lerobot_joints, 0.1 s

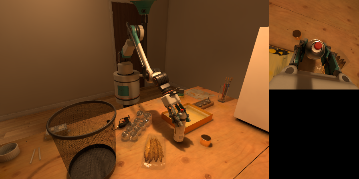R joints -36 57 132 13 51 160, 732 567 146, 41 51 -76, 78 -62 0, 52. Torso joints 143. Camera 1367 499 578, -89 -26 -38, -27 96 -3
{"j1.pos": -36.1, "j2.pos": 57.3, "j3.pos": 131.7, "j4.pos": 13.3, "j5.pos": 50.6, "j6.pos": 159.8, "grip.pos": 43, "t1.pos": 142.9}

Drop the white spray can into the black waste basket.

{"j1.pos": -35.9, "j2.pos": 52.9, "j3.pos": 127.7, "j4.pos": 13.5, "j5.pos": 50.5, "j6.pos": 159.6, "grip.pos": 35, "t1.pos": 143.1}
